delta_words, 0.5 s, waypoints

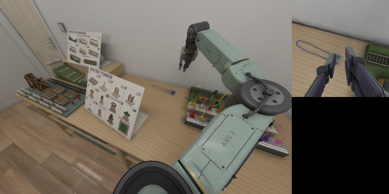R 251 306 626, 7 91 41, 99 0 -16, 18. Base. Camera 535, 0 68 73, 100 0 0

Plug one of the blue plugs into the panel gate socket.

R left 12 down 2 near 2 tipnear 13 ccw 19 tipright 2 B500500500
